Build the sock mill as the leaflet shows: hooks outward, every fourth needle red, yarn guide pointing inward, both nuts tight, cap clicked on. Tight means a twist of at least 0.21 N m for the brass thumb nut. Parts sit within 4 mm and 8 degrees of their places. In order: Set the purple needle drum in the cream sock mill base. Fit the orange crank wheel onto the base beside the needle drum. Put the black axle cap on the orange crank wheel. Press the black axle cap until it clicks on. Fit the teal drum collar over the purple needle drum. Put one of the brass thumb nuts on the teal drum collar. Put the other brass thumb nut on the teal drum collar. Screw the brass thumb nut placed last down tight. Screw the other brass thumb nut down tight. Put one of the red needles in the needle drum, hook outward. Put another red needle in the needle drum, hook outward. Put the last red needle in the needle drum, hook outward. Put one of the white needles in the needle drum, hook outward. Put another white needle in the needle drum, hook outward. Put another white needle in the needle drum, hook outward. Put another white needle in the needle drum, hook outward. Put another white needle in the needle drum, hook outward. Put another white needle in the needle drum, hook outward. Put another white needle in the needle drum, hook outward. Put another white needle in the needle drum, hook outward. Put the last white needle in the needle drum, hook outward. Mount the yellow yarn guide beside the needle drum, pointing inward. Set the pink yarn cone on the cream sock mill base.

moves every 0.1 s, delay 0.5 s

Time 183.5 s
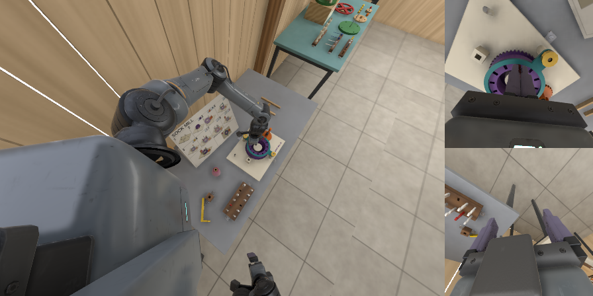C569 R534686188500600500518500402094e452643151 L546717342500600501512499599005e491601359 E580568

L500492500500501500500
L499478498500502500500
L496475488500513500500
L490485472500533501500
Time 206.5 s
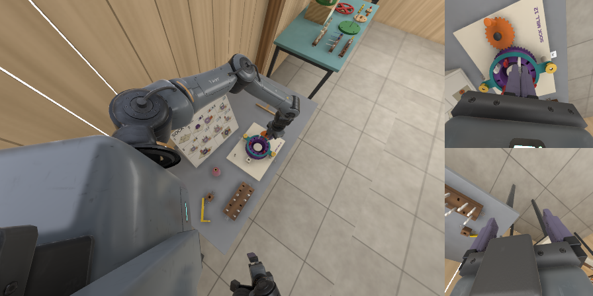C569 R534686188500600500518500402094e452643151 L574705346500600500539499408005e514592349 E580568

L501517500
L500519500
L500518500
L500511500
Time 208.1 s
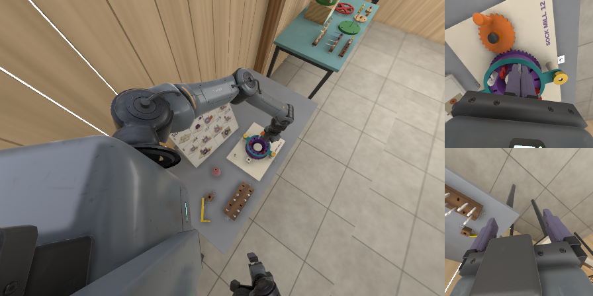C569 R534686188500600500518500402094e452643151 L573716346501600500540500408005e516599343 E580568

hold
hold
L500497500
L499485498500501500500
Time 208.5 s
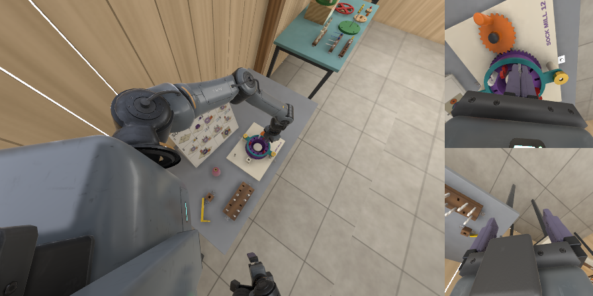C569 R534686188500600500518500402094e452643151 L573716346501600500540500408005e516599344 E580568

L497474493500503500500
L489479475500510500500
L480491453500517501503e493489510
L475499442500520501500e499494503
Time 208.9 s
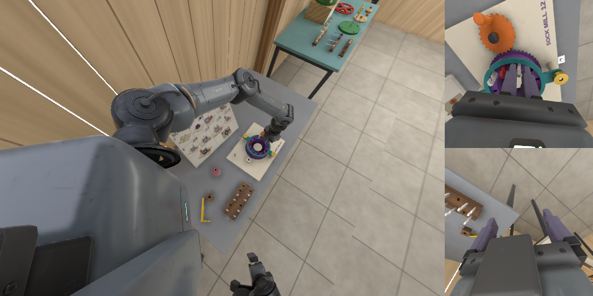C569 R534686188500600500518500402094e452643151 L573716346500600500540500408014e516598344 E580568

L476500441500521500500
L475501442500521500500
L474502442500521501500
L475502441500521501500
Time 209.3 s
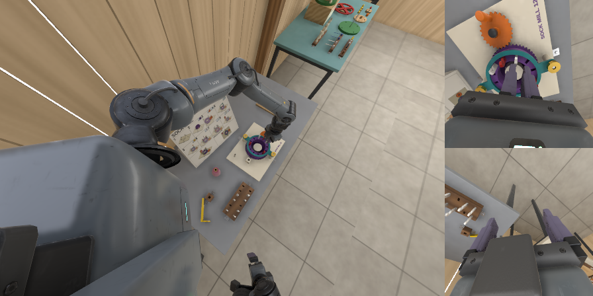C569 R534686188500600500518500402094e452643151 L570708338501600500530500405014e512592350 E580568

L476501441499521500500
L475501442499521500500
L475502443500521500500e521509472
L476503443500521501500
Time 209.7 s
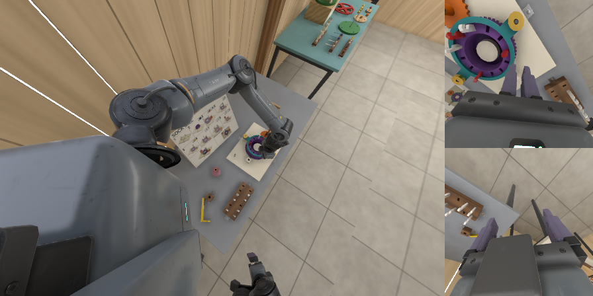C569 R534686188500600500518500402094e452643151 L559708312501600501498501400014e514593348 E580568

L478504446500519501500
L483511460500514500500
L489517475500509500500
L495513489500505500500
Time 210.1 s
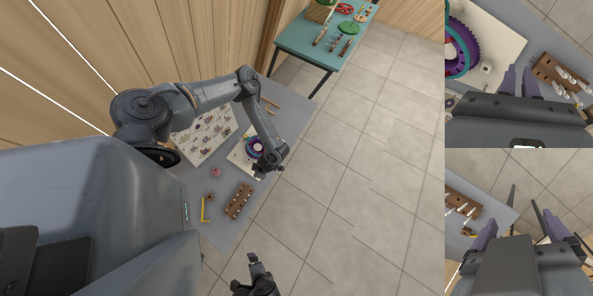C569 R534686188500600500518500402094e452643151 L548709285501600500466500406017e522597338 E580568

hold
hold
hold
L502512500
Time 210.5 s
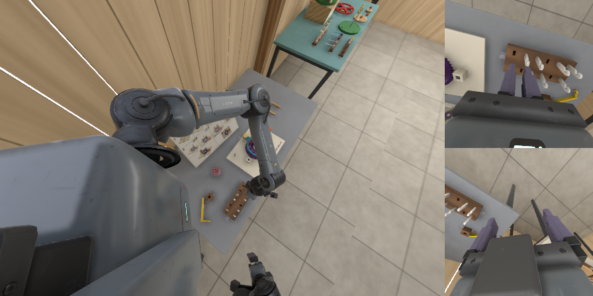C569 R534686188500600500518500402094e452643151 L539712265500600500443501418017e528603325 E580568

L503522499499501500483
L501517499
hold
hold
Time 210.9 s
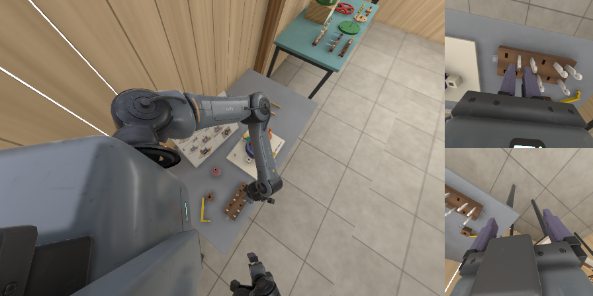C569 R534686188500600500518500402094e452643151 L539715263500600500441500420017e528604324 E580568

hold
hold
hold
hold
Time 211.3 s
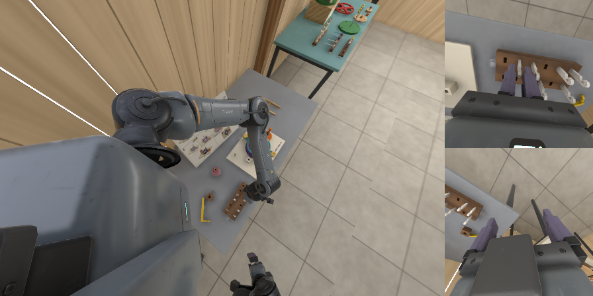C569 R534686188500600500518500402094e452643151 L539721263500600500440500420011e527607322 E580568

L500486500
L500473503500497500500
L504471520500484500500
L507475538500469501500
L509478551500458501500
L510482558500452500500
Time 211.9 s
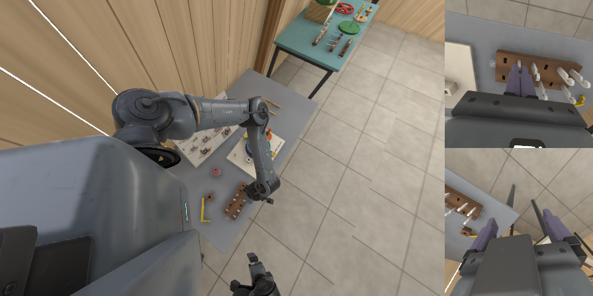C569 R534686188500600500518500402094e452643151 L539720263500600500440500420006e527606323 E580568

L511484561500450500500e469484540
L510484561500449500500e470483534
L512483560500449500500
L511484560500449500500
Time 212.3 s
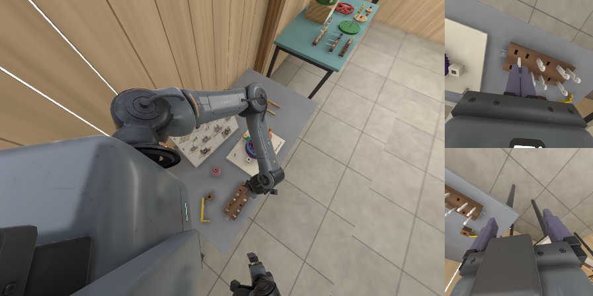C569 R534686188500600500518500402094e452643152 L541708274500600499469499405006e521599338 E580568

L511485560500449500500
L510486559500450501500
L511489559501451501500
L510494557501453500500
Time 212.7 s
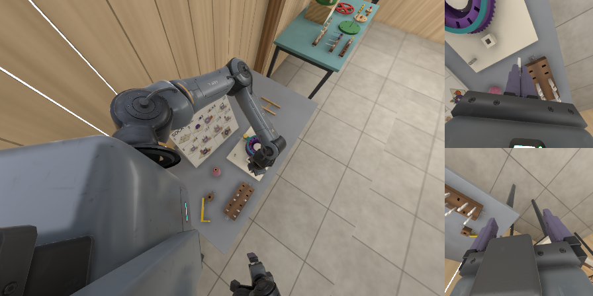C569 R534686188500600500518500402094e452643152 L546700301500600499545499411006e506592355 E580568

L509504552500456500500e492497504
L508514547500460500500
L507524532501472499500
L503529518501485499500
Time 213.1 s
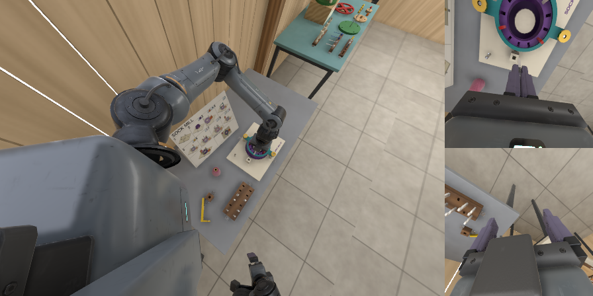C569 R534686188500600500518500402094e452643152 L551694328500600499595500468006e495588362 E580568

L501520507500494500500
hold
hold
hold
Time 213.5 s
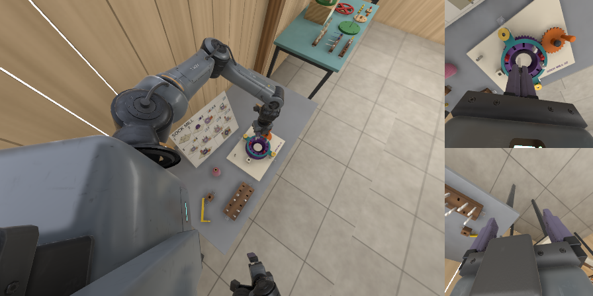C569 R534686188500600500518500402094e452643151 L554697351500600500595500532006e494590362 E580568

hold
hold
L499504500501499500500
L498508500
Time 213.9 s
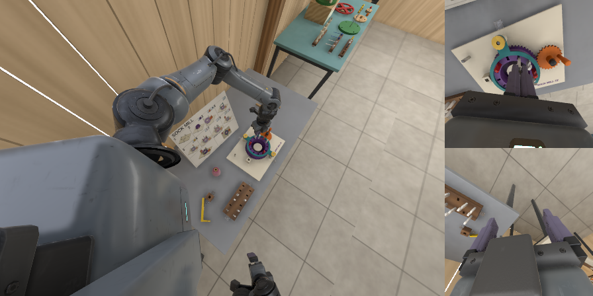C569 R534686188500600500518500402094e452643151 L555704353500600500592500540006e495592361 E580568

hold
L499502500
L500503500
L500508500
L501513499
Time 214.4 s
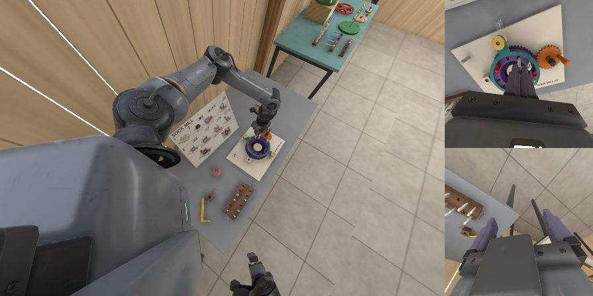C569 R534686188500600500518500402094e452643151 L555705353500600501591500541006e495593360 E580568

L501518499
L500520500
L500518500
L500510500
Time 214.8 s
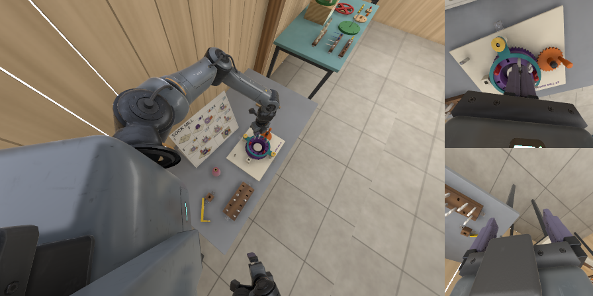C569 R534686188500600500518500402094e452643151 L554707354500600501591500541006e495594360 E580568

hold
L500500500
hold
hold
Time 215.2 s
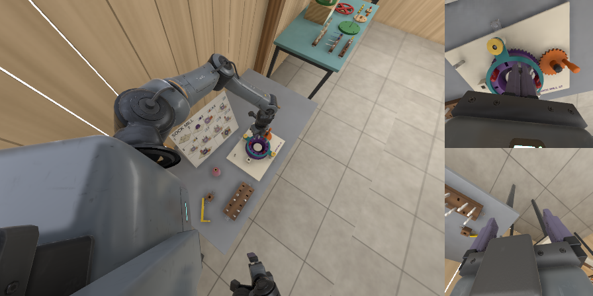C569 R534686188500600500518500402094e452643151 L554715353500600500591500541005e498599357 E580568

hold
L500500500500500500510
L500500500500500500509
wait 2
L500499500
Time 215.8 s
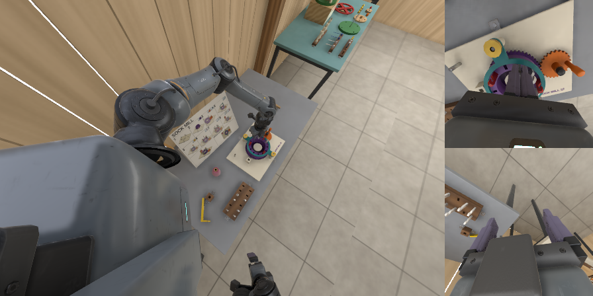C569 R534686188500600500518500402094e452643151 L554717353500600501591500541005e498599356 E580568

L499489498500501500500
L498475495500504500500
L493476479500519500500
L485488455500538500500e497489506
L479499440500549501500e503495501
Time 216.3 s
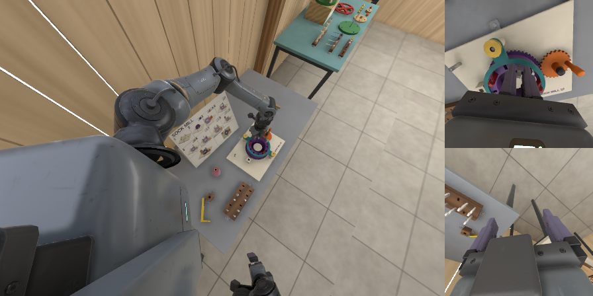C569 R534686188500600500518500402094e452643151 L554717353500600501591500541015e498599356 E580568

L479502437500552500503e507500497
L479503438500552500500e512503493
L479503438500552501500
L478503437499552501500
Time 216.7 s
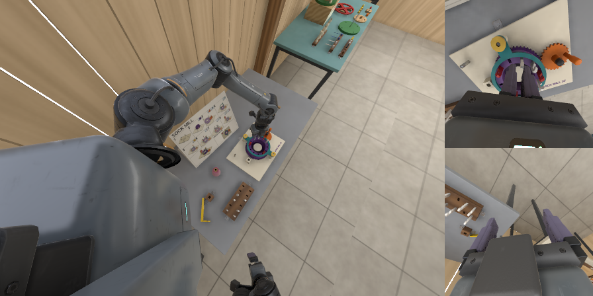C569 R534686188500600500518500402094e452643151 L552708346501600501598499520014e495594360 E580568

L478502437499552500500
L478503439500552500500
L479503438500553500500e534510468
L479502438500552501500
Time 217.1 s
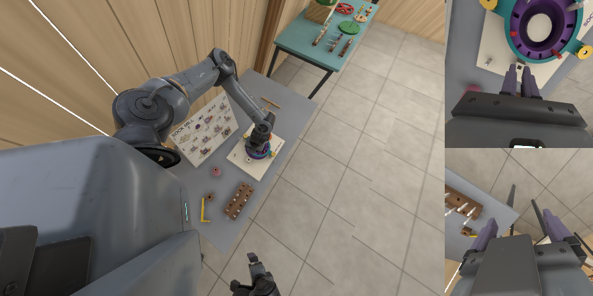C569 R534686188500600500518500402094e452643151 L543709318501600501583500444017e500595357 E580568

L479502439500551501500
L482507450500543500500
L487513465500530500500
L493511481500516500500
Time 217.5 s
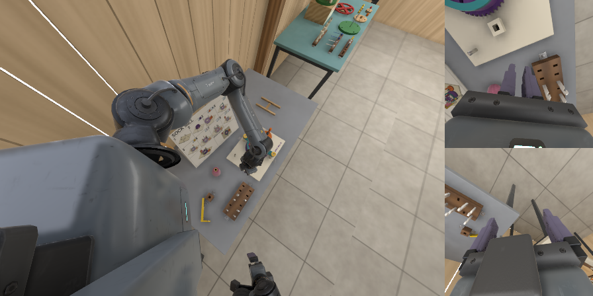C569 R534686188500600500518500402094e452643151 L533710291501600500516500401018e512599347 E580568

L498504493499506500500
hold
hold
L501513501
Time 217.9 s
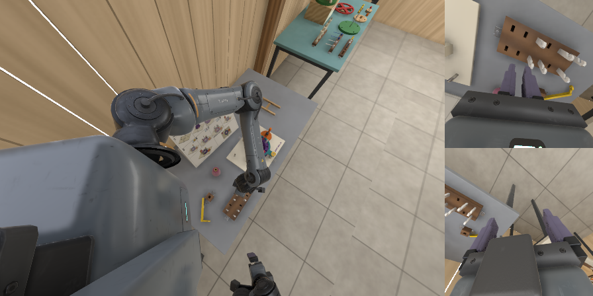C569 R534686188500600500518500402094e452643151 L525713267500600500448500414017e524605329 E580568

L501523502500500501483
L500516501
L501505500
hold
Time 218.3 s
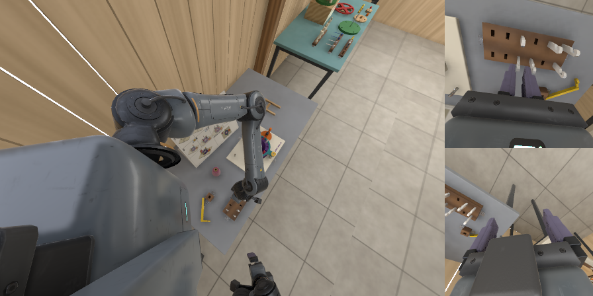C569 R534686188500600500518500402094e452643151 L524715263500600500440500420017e525606328 E580568

hold
hold
hold
hold
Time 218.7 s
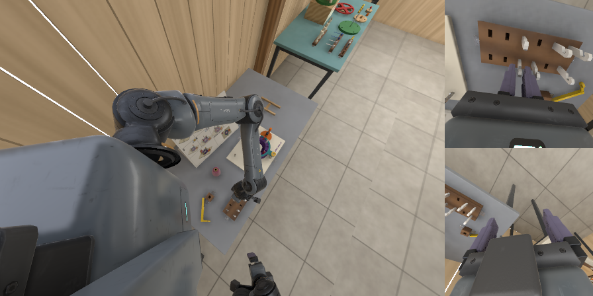C569 R534686188500600500518500402094e452643151 L524721264499600500440499420017e524609326 E580568

L500486500
L501473502
L509468513501497500500
L518470527501494500500e500473523
L527476539500492500500
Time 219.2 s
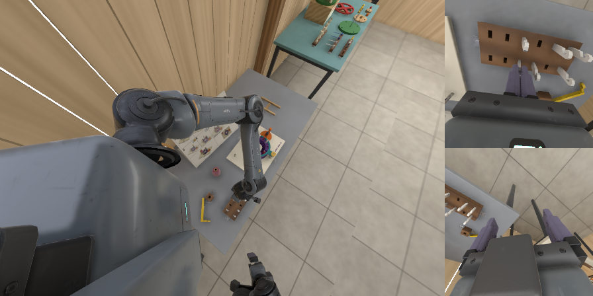C569 R534686188500600500518500402094e452643151 L524721264499600499440499420006e524609326 E580568

L533482548500491500500
L535484551500490500500
L535485551500489500500
L535485551500489500500
